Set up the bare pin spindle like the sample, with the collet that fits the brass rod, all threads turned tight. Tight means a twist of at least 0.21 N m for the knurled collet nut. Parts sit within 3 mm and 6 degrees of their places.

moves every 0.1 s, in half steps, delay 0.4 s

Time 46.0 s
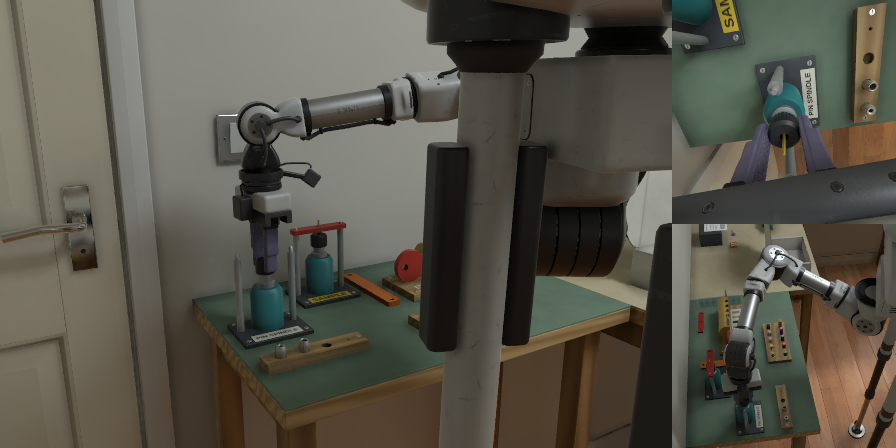C514 R474579479501600501552501414031e564510489

hold
hold
hold
R501500498
R501500498500496500500
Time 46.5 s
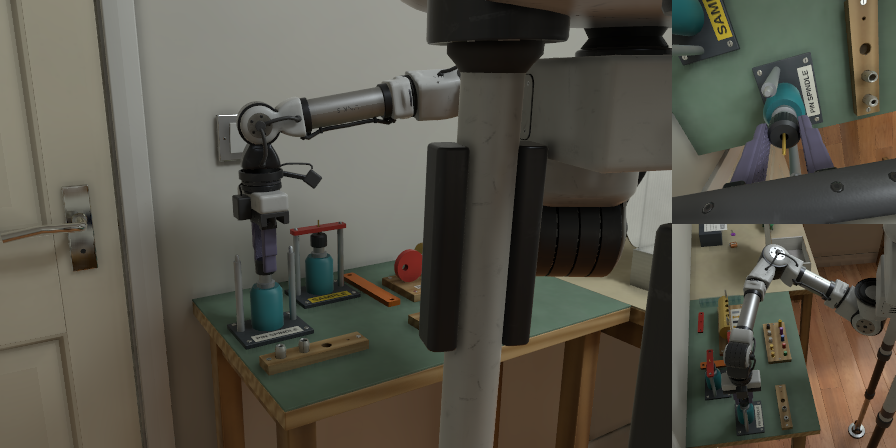C514 R474579479501600501547501412031e564510488

R500500500500476500500
R499500502500450500500
R501500503500420500500
R502500501500396500500
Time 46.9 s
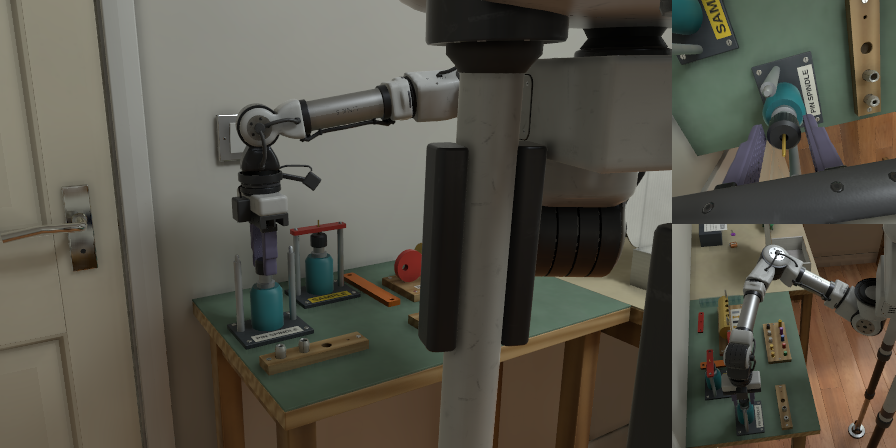C514 R474580479501600501547501412041e564510489

R500500500500384500500
R500500500500382500500e500536511
R500500500500382500500
R500502500500382500500
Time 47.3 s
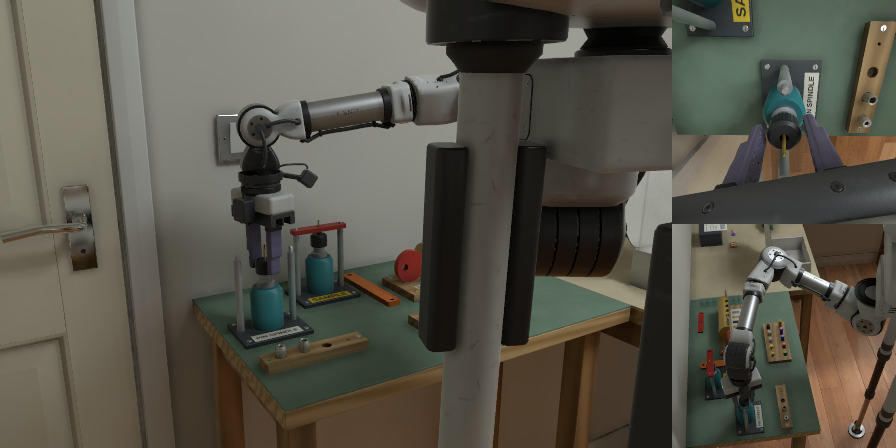C514 R474580479501600501575500434041e564513490

R500500500500382500500
R500500500500382500500
R500500500500382500500
R500500500500382500500
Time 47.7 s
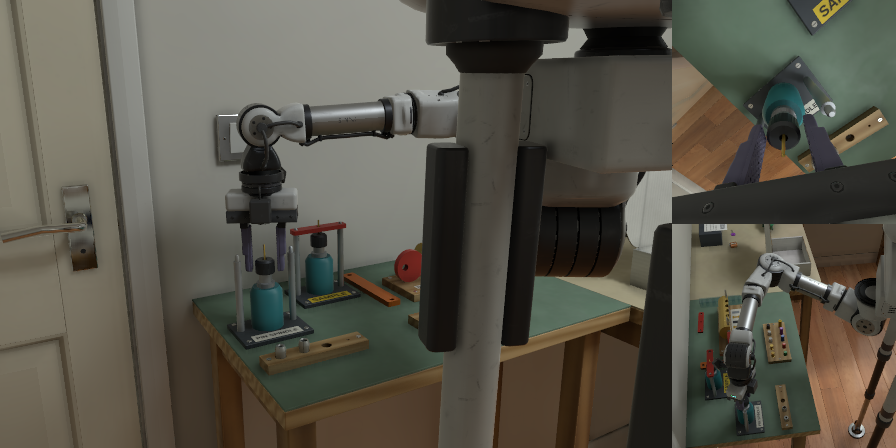C514 R474580479500600501599499515041e564520492

R500500500500382500500
R500500500500382500500
R500500500500382500500
R500500500500382500500
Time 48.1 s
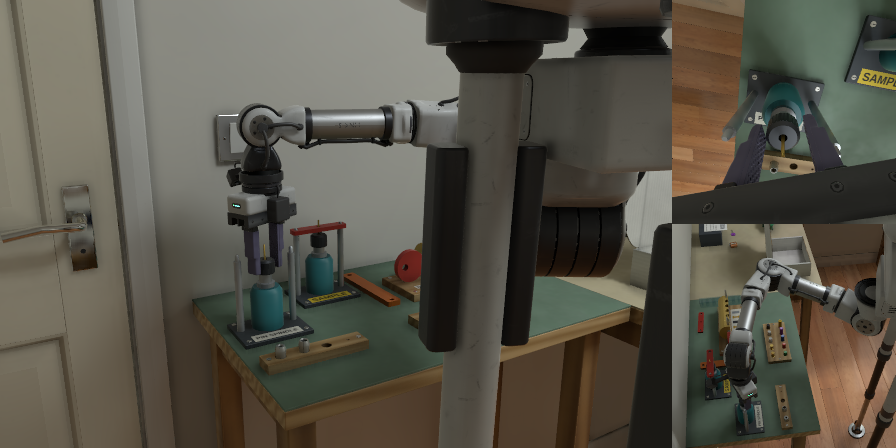C514 R474580479500600501551499586041e564525493

R500500500500382500500
R499500502500382500500
R500500500500382500500
R500500500500382500500
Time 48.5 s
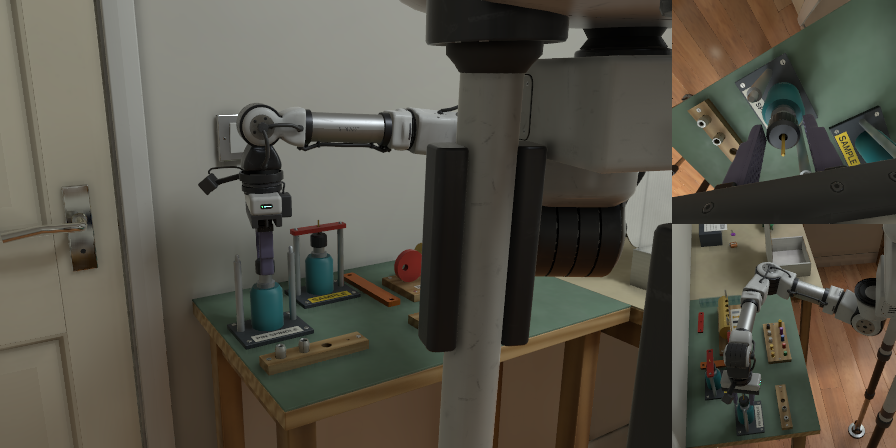C514 R474580479501600501465499594041e564529494

R500500500502382501500
R500502500500382500500
R500502500501382498500
R500500500501382498500
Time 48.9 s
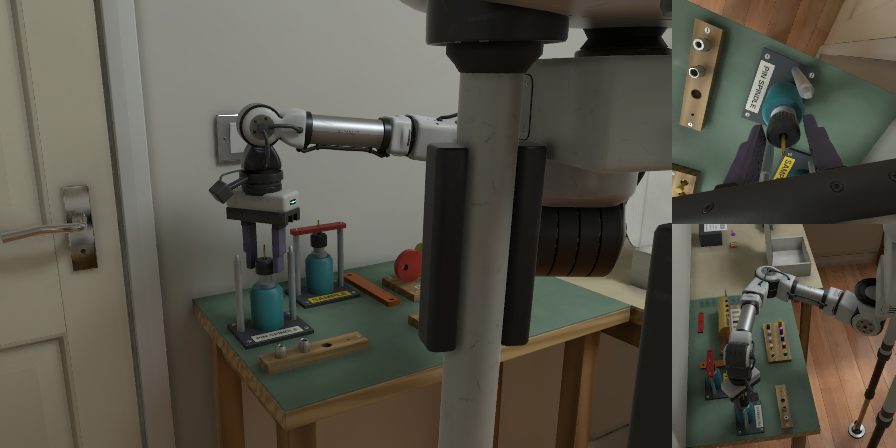C514 R474580479501600501405500532041e563532494

R500498500500382500500e503488499
R500500500500386500500
R500500500500408500500
R500500500500432500460
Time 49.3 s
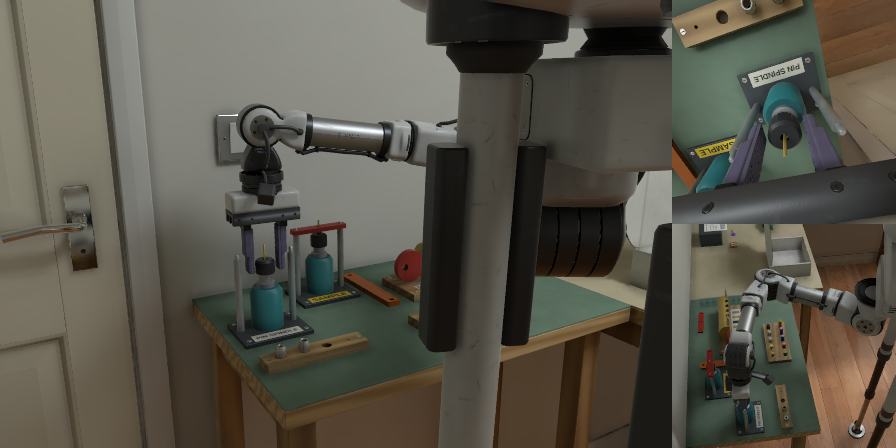C514 R474581479501600501415501447041e563535494

R500500500500464500500
R500500500500488500500
hold
hold
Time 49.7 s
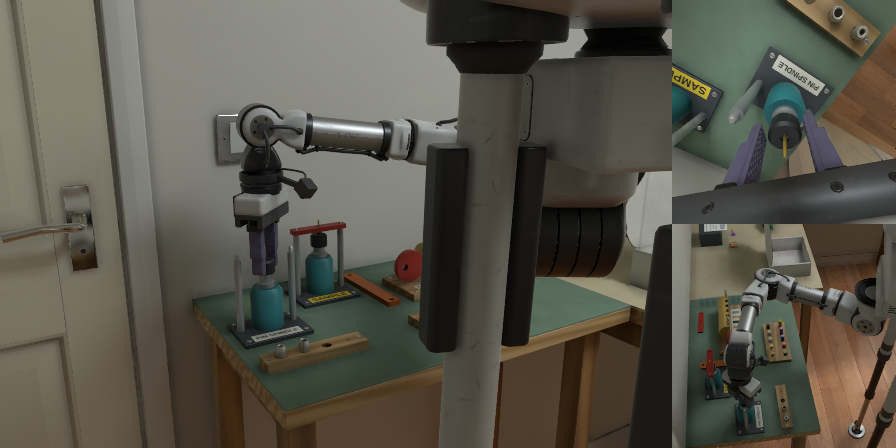C514 R474580479501600501480501402041e563534494

hold
R499500502500504500500
R499500502500526500500
R499500502500552500500
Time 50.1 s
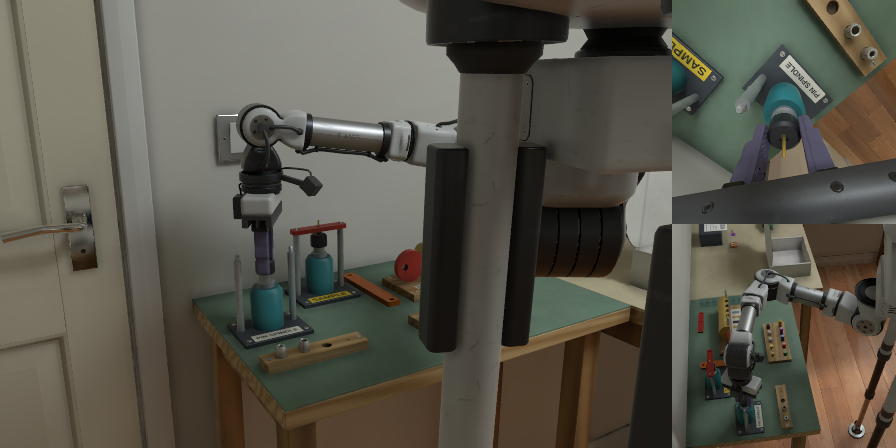C514 R474580479500600501496501400031e563535494

R499500502500582500500
R499500502500608500500
R499500502500618500500
R499500502500620500500
R499500502500620500500
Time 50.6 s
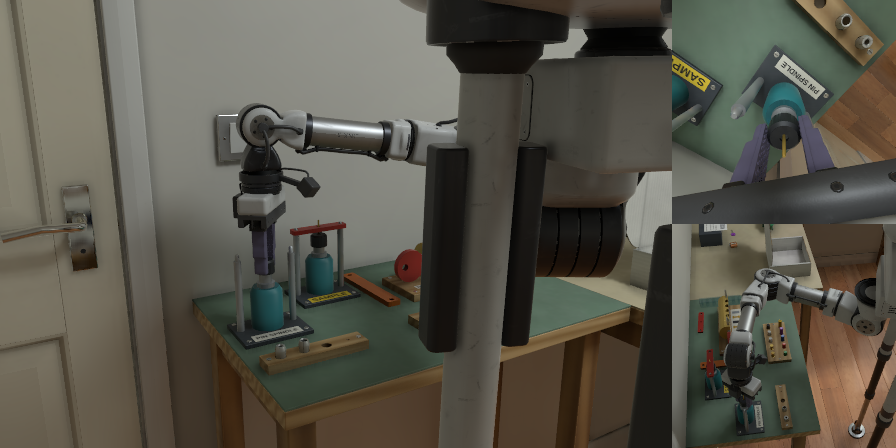C514 R474580479501600501478501402031e563534494

R499500502500620500500
R499500502500620500500
R499500502502620501500
R499502502502620501500
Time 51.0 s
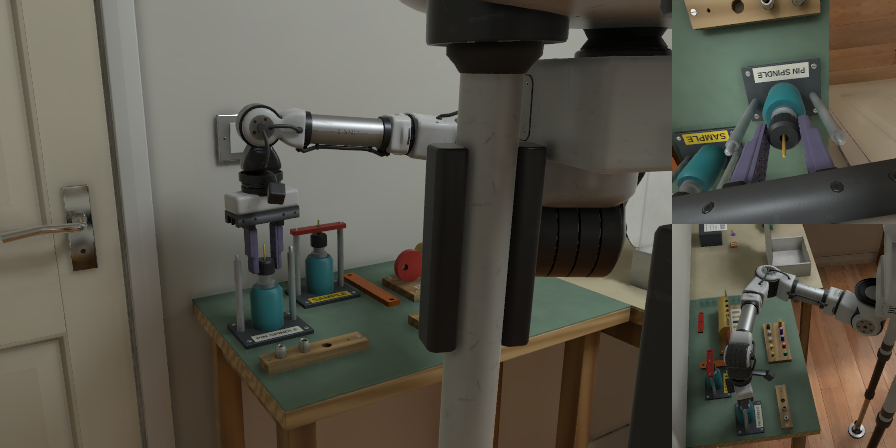C514 R474580479501600501413501450031e563530494

R499502502500620500500
R499502502500620500500
R500502500502618501500e501482496
R500502500502618501500
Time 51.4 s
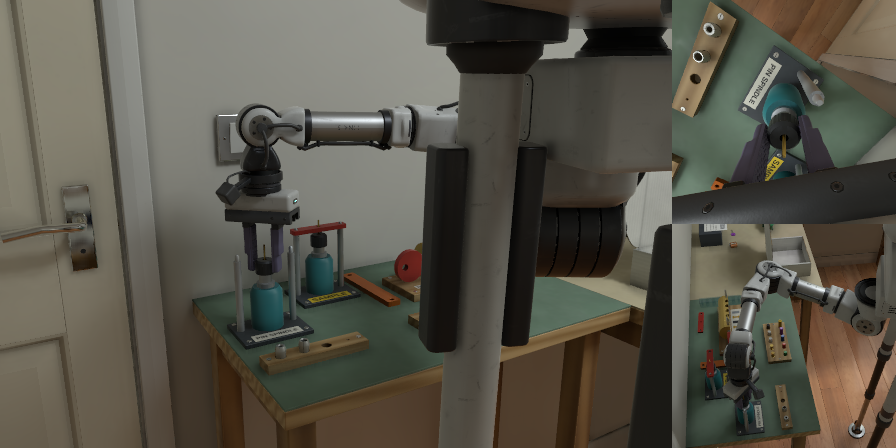C514 R474580479501600501407500536031e564526493

R500502500500618500500
R500502500500618500500
R500502500500618500500
R500502500500618500500
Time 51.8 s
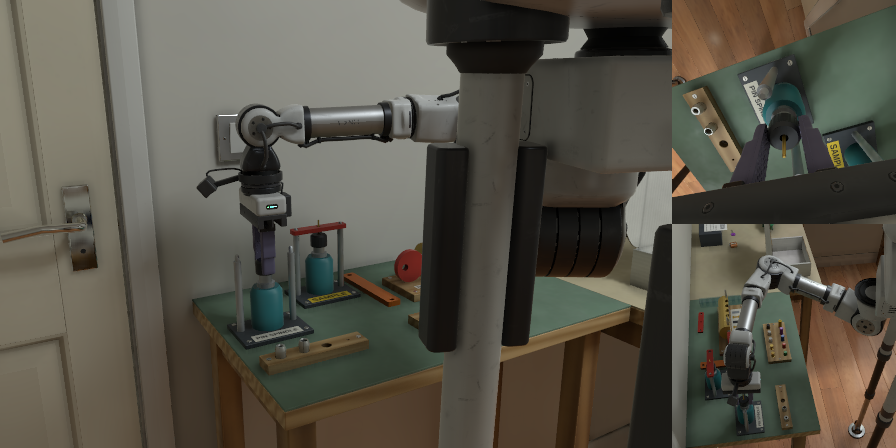C514 R474580479501600501469499595031e564521492

R500502500500618500500e501490496
R500502500500618500500e499508502
R500502500500618500500
R500502500500618500500e499506502
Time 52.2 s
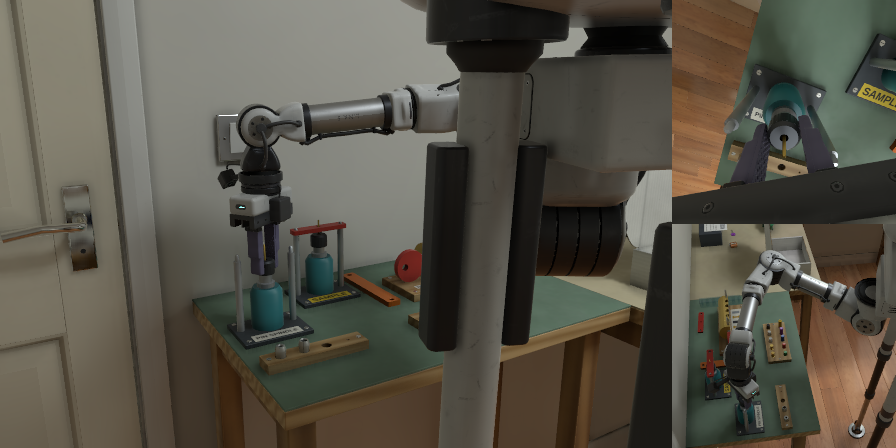C514 R474580479501600501554499584031e564516491

R500502500500618500500e499506502
R500502500500618500500
R500502500500614500500e496478492
R500502500500594500500
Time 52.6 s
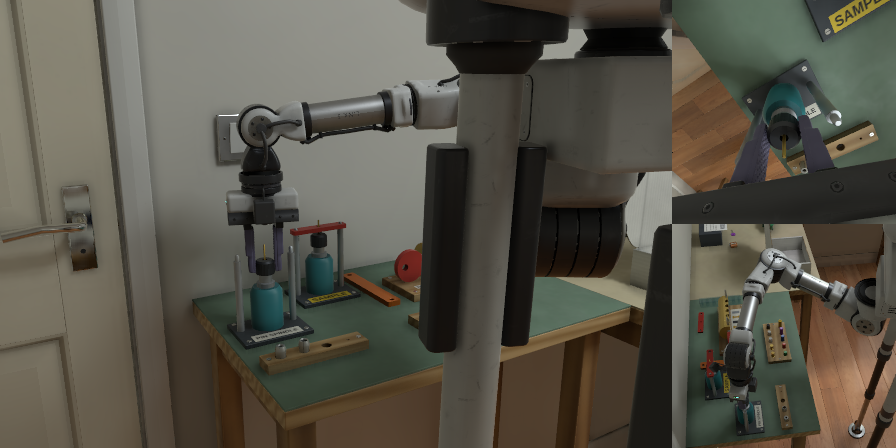C514 R474580479500600501599499511031e564513490

R500502500500568500500
R500502500500536500500
R500502500500512500500
hold
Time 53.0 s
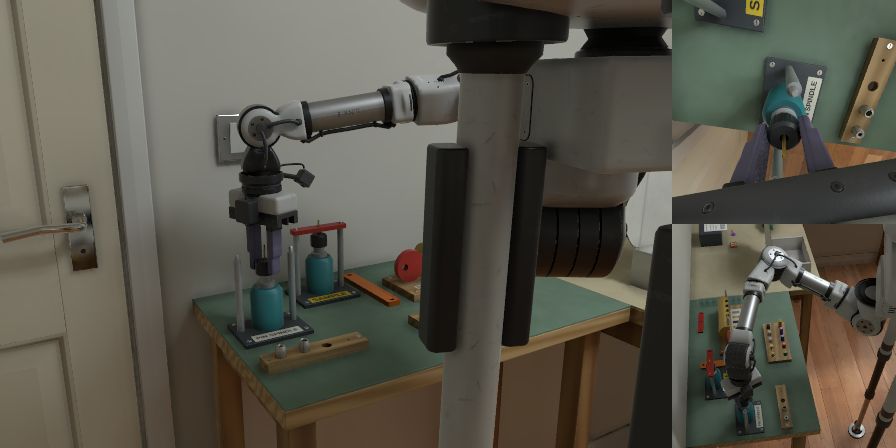C514 R474580479500600501572500431031e564512489

hold
R500502500500500500510
R500502500500500500509
hold
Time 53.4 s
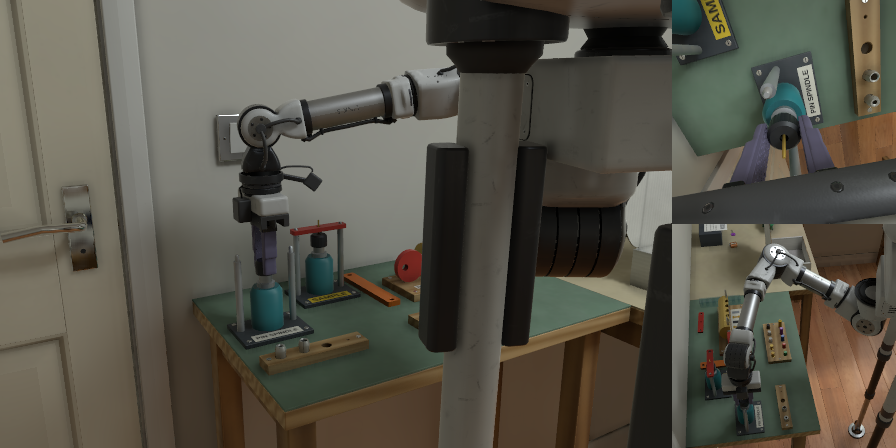C514 R474580479500600501546501411031e564509488

hold
hold
hold
R500500500500486500500
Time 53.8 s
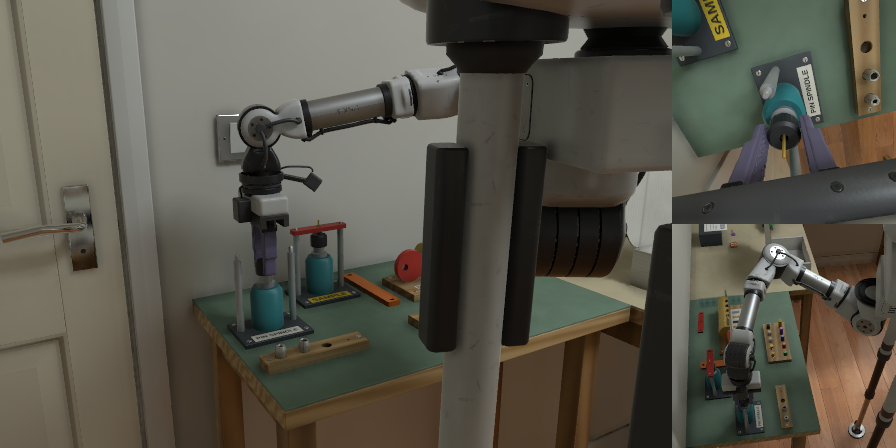C514 R474581479500600501546501411040e564509488

R500500500500462500500
R499500502500432500500
R500500500500404500500
R500500500500388500500
R500500500500384500500
